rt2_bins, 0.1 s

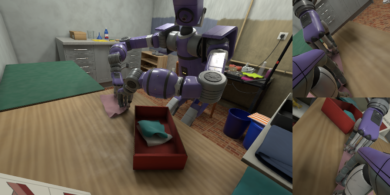R 463 -130 16, 4 0 -100, 28 96 1, 16, tips 15 28 125, 21 60 126, 4 59 126, -13 59 122. L 489 8 16, 3 -2 -100, 7 100 -1, 17, tips 15 -29 124, 21 -62 125, 4 -60 126, -12 -57 122. Base. Camera 792 568 406, -55 -70 -46, -81 58 8

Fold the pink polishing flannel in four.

0 128 129 128 128 128 128 241 128 129 128 128 127 128 128 126 128 128 127 128 127 126 128 128 128 128 235 128 127 128 128 129 128 128 129 127 128 129 128 128 128 128
